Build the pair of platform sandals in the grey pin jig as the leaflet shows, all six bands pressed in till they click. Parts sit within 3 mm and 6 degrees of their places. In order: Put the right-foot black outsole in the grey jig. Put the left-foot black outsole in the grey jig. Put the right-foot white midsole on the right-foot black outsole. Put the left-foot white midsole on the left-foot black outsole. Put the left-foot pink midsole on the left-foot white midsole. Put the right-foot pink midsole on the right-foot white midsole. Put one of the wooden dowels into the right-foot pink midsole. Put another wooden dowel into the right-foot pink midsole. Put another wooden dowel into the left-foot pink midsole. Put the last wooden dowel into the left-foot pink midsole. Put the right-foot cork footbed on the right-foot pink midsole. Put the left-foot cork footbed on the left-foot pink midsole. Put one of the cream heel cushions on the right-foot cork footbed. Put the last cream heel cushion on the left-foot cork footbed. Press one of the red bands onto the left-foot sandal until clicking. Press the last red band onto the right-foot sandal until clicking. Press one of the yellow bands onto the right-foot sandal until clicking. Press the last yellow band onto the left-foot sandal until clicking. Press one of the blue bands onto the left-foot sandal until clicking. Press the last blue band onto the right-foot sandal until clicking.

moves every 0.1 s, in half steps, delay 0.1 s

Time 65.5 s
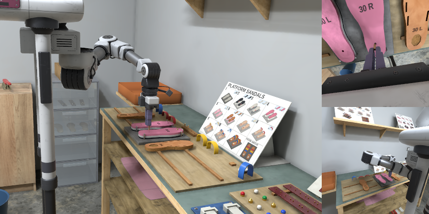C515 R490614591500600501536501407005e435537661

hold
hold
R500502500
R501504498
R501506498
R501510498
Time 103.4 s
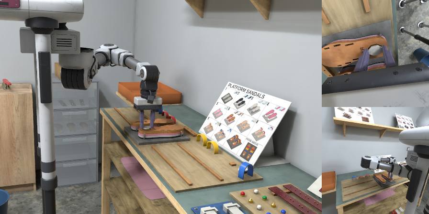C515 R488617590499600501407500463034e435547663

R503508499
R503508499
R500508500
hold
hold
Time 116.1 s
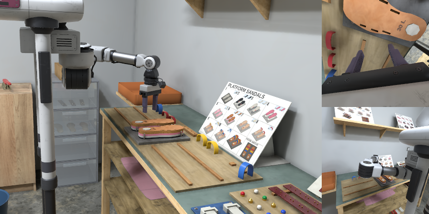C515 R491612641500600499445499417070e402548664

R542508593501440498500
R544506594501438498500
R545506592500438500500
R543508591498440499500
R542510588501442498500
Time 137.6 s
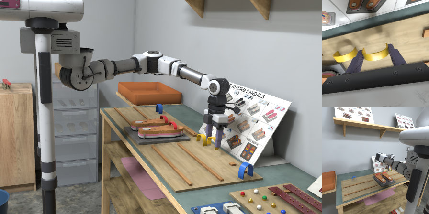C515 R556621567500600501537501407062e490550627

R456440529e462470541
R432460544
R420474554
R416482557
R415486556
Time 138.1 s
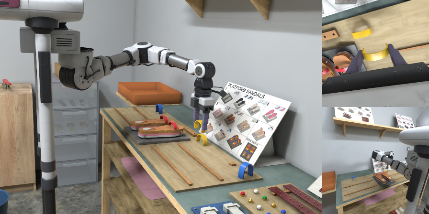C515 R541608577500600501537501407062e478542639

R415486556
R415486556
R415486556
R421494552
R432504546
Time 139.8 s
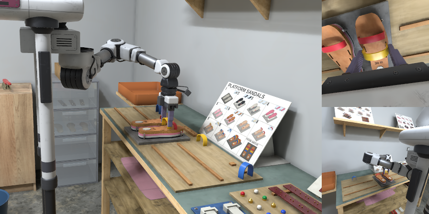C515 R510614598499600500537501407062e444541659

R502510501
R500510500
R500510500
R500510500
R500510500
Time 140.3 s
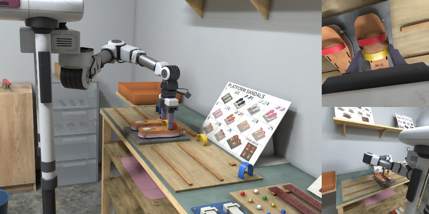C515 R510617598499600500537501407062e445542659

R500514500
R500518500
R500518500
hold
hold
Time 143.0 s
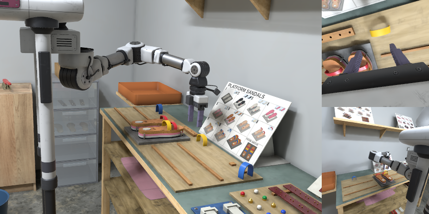C515 R541611590499600500537500407071e471543646

R525526493
R510514497
hold
hold
hold
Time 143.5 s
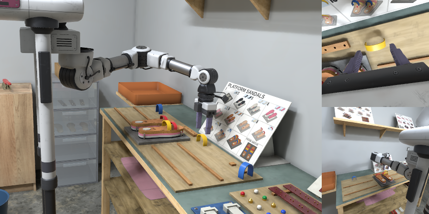C515 R548616588500600500537500407071e476546642

R500516500
R500534500502500501500
R498544499
R499542502
R500532500
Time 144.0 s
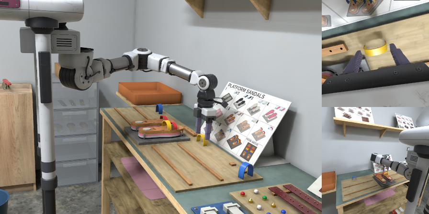C515 R548624588500600501537501407071e477549642

R500522500
R500512500
hold
hold
R500500500500500500482
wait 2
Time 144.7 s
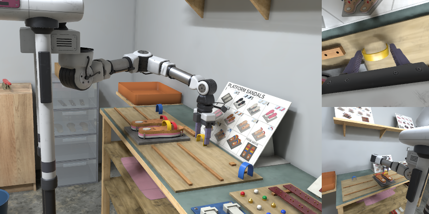C515 R548628588500600501537501407071e478552642

hold
hold
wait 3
R498474499
R495448502
R475432518
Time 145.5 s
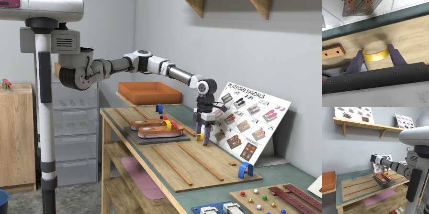C515 R548626588500600501537501407062e477551642

R453434535
R432448550e427472548
R420462558
R413470564
R412472563
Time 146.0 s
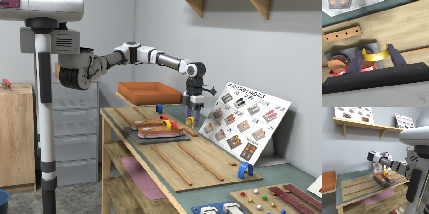C515 R535611598500600501537501407062e462542652

R412472563
R412472563
R413474564
R417480561
R430496549
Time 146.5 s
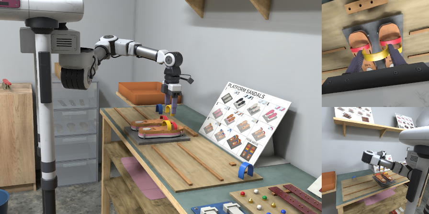C515 R511603615500600501537501407062e433537661

R448516537
R472534521
R491542507
R500544500
R503540499
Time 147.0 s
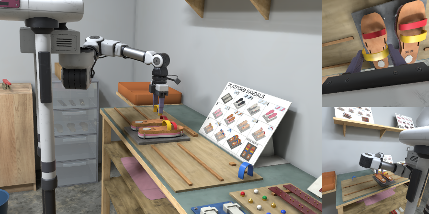C515 R499608623499600501537501407062e419539663

R502528501
R500514500
R500506500
hold
hold
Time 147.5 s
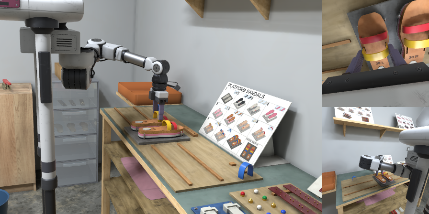C515 R500614623499600501537501407062e420542664

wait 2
R502504501500498500500
R502510501
R500512500
R500510500
R500510500
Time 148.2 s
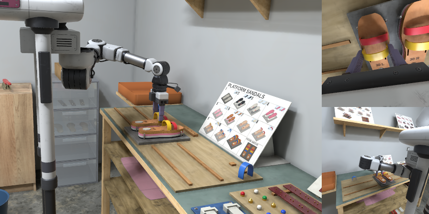C515 R500616623499600501538501407062e420543664

R500510500
R500510500e498514504
R500514500e498516504
R500516500e501514503
R500518500e499506502
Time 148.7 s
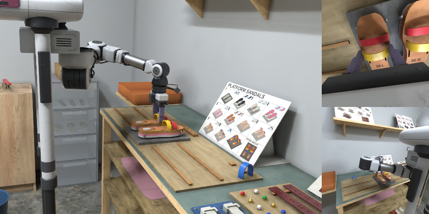C515 R500617623500600501538501407062e420545664

R500516500498500499500
R502502501500500500500
R500502500
hold
hold
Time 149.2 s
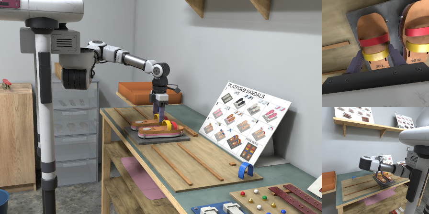C515 R500618623499600501537501407062e420545664

hold
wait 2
R498502499498500499500
R496502498498500499510
R496502498500500500509
hold
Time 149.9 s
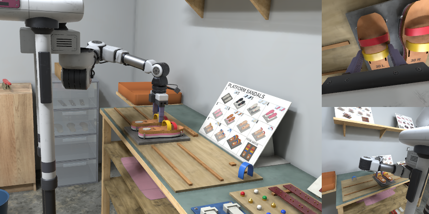C515 R500617623500600500537500407062e420545664

hold
hold
hold
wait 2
R500476500
R500450500
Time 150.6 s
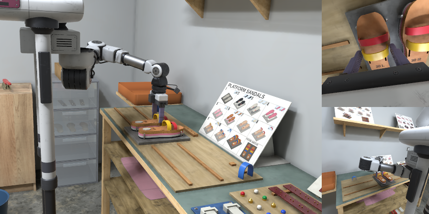C515 R499617623500600500537500407071e420545664

R500428504
R500422511
R500442543
R501470578499500502488
R503496598
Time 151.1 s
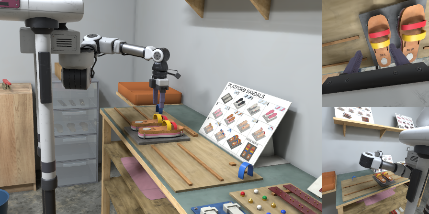C515 R500601629500600501538501407071e416537663

R503512605
R502518607
R502520607
R502520607503502499500
R502518607
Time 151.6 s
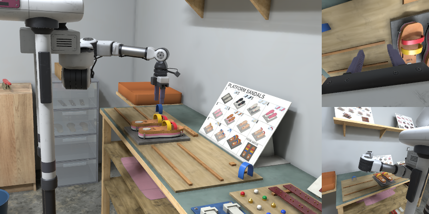C515 R500604658499600500537500407059e410542663

R502518607
R504520607
R504520607
R503520605
R503520598
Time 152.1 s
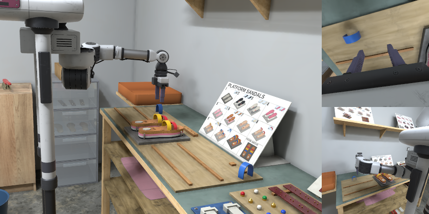C515 R501609687499600500537501407059e412547665

R503524588502500501500
R503526562
R503522534
R501514513
hold
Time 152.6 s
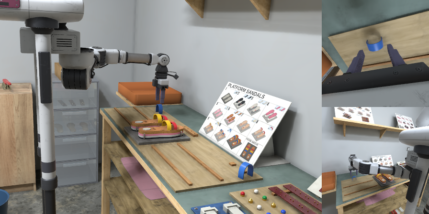C515 R502615704499600501537501407059e419552665

hold
hold
hold
R502518501
R502536501498500499500
R500548500
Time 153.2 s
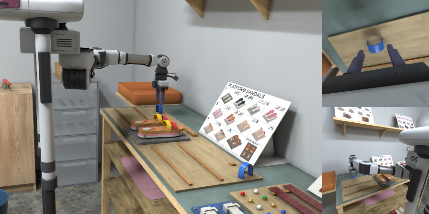C515 R502617704499600501537501407059e419553665

R498548499
R500538500
R500526500
R500514500
hold
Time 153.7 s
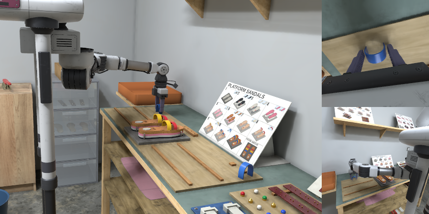C515 R502627704499600500536501407059e420558666

hold
R500500500500500500481
hold
hold
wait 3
R498478484
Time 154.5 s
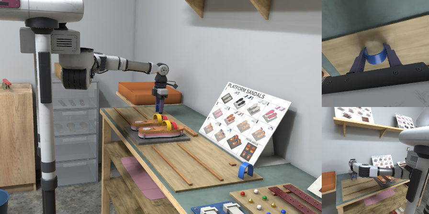C515 R502627704499600500537501407049e420559666

R497460466
R493454439e470478499
R490460414
R489464400
R490466397
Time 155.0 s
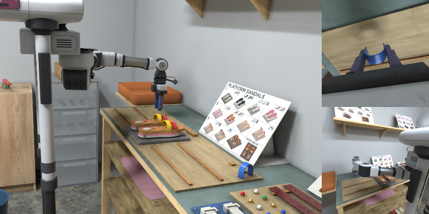C515 R500619692499600501537501407049e413554665

R489470394
R491470395
R488470396
R488468396
R489468394e499482497
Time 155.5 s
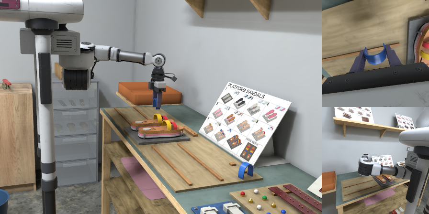C515 R497610664500600501537501407049e406546664

R491470395
R490470397
R490472397
R491476399
R492484408
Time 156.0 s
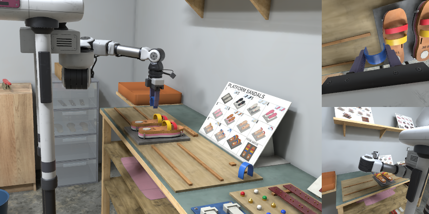C515 R494602636500600501537501407049e407540663

R492506434
R496528462
R500540483
R500544496
R500542500
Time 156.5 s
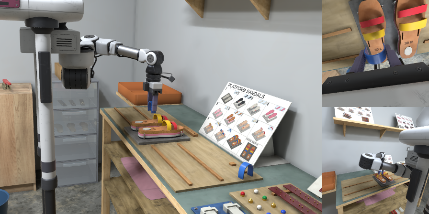C515 R493605621499600500537500407049e413539663

R500538500
R500526500
R500514500
hold
hold
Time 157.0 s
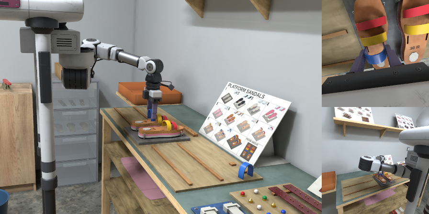C515 R492614621499600500537500407049e413543664

R502500501
hold
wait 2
R500502500500498500500
R498506499
R498510499
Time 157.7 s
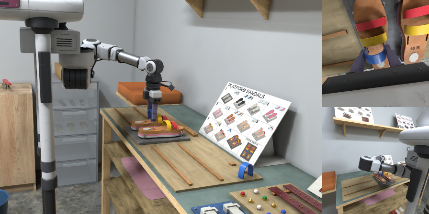C515 R493614621499600500537500407049e414543664

R500512500503500499500
R500512500
R500510500500500500500
R500510500
R500510500
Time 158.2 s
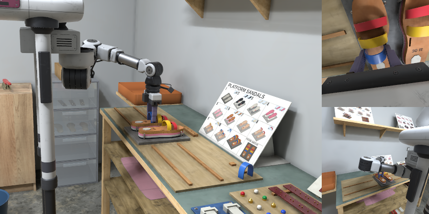C515 R493617621500600501537501407049e414544664

R500514500
R500518500
R500520500
hold
R502502501
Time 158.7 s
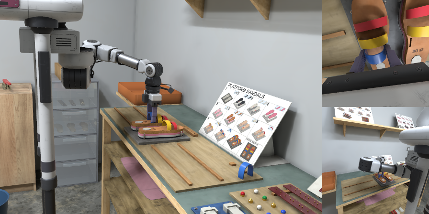C515 R492617621500600500537501407049e414544664

hold
R500502500
hold
hold
hold
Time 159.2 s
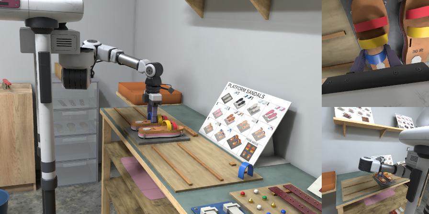C515 R493617621500600500537501407049e414544664

hold
R498502499500500500510
R498502499500500500509
hold
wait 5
R500474500
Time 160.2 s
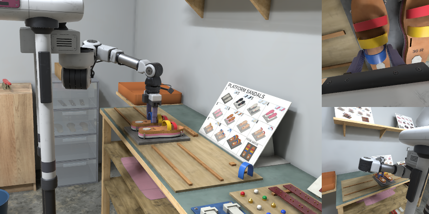C515 R492618621500600500537500407058e414544664

R500448500
R500428500
R505420493500502500500
R523434470500510500500
R544458445500520500500
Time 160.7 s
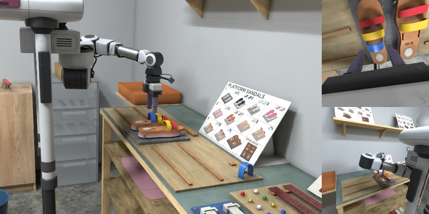C515 R493603620500600501537501407058e412537662

R558484427499526502500
R566502419499530502500
R567510415500530500500
R566512412501530498500
R565512414501530498500e611514467
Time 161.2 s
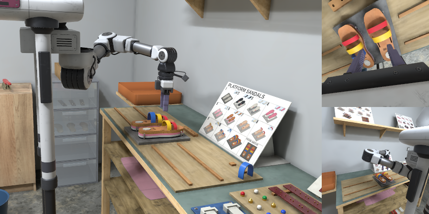C515 R508599601499600501514501401058e438534659

R567512415498530499500
R567512415498530499500
R565512414501530498500
R565512414501530498500
R567512415498530499500
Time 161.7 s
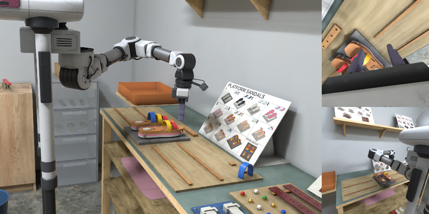C515 R525602578500600501486501401058e467537647

R567512415498530499500
R567512415499530497500
R565512414501530498500
R567512415501530498500
R567512415499530497500
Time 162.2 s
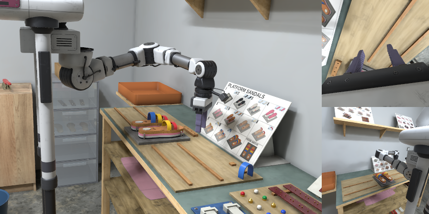C515 R543606554500600501459501409058e489541627

R566512417498530499500
R566512417500530500500
R567512415501530498500
R569514416499530497500
R568512418499530497500
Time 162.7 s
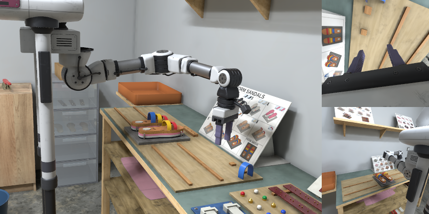C515 R561609531500600501435501424058e503547601

R561516424501528498500
R553518433501524498500
R540520454499516497500
R525520476499510497500
R511512494
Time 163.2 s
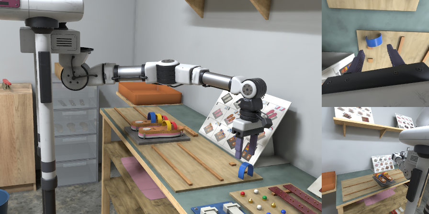C515 R575613512501600501419501441058e507553572

R503504499
hold
hold
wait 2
R502500501
hold
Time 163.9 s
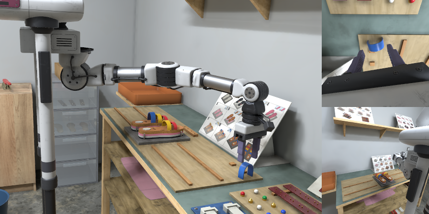C515 R577615511502600501418502443058e507554570

hold
hold
R500518500499500502500
R498536499500500504500
R498548499
